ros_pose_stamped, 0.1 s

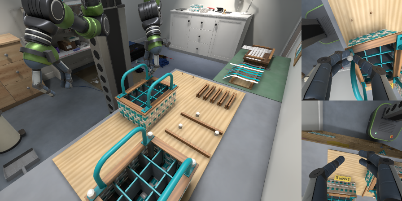R 252 -503 999, 0 0 -100, -29 96 0, 34, tips 0 -26 146, 12 25 147, -12 25 147. L 363 -143 950, -7 -11 -99, 91 -41 -2, 5, tips 0 10 146, 12 -12 147, -12 -12 147. Base. Camera 758 -616 1273, -50 59 -64, 77 63 -3
right_pose: {position: {x: 0.2525, y: -0.5032, z: 0.9994}, orientation: {x: -0.145, y: 0.989, z: 0.000, w: 0.000}}
right_gripper: {position: 0.0341}
right_thumb: {thumb_x: 0.0000, thumb_y: -0.0264, thumb_z: 0.1458}
right_index: {index_x: 0.0115, index_y: 0.0248, index_z: 0.1467}
right_middle: {middle_x: -0.0115, middle_y: 0.0248, middle_z: 0.1466}
left_pose: {position: {x: 0.3634, y: -0.1426, z: 0.9499}, orientation: {x: 0.837, y: 0.544, z: -0.057, w: 0.026}}
left_gripper: {position: 0.0049}
left_thumb: {thumb_x: 0.0000, thumb_y: 0.0101, thumb_z: 0.1456}
left_index: {index_x: 0.0115, index_y: -0.0123, index_z: 0.1470}
left_middle: {middle_x: -0.0115, middle_y: -0.0117, middle_z: 0.1467}
base: {forward: 0.0000, left: 0.0000, turn_left: 0.000}

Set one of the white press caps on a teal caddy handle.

right_pose: {position: {x: 0.2526, y: -0.5034, z: 0.9992}, orientation: {x: -0.145, y: 0.989, z: 0.000, w: 0.000}}
right_gripper: {position: 0.0343}
right_thumb: {thumb_x: 0.0000, thumb_y: -0.0263, thumb_z: 0.1459}
right_index: {index_x: 0.0115, index_y: 0.0253, index_z: 0.1464}
right_middle: {middle_x: -0.0115, middle_y: 0.0254, middle_z: 0.1463}
left_pose: {position: {x: 0.3634, y: -0.1434, z: 0.9477}, orientation: {x: 0.837, y: 0.544, z: -0.057, w: 0.026}}
left_gripper: {position: 0.0000}
left_thumb: {thumb_x: 0.0000, thumb_y: 0.0052, thumb_z: 0.1439}
left_index: {index_x: 0.0115, index_y: -0.0079, index_z: 0.1456}
left_middle: {middle_x: -0.0115, middle_y: -0.0080, middle_z: 0.1459}
base: {forward: 0.0001, left: 0.0000, turn_left: 0.000}
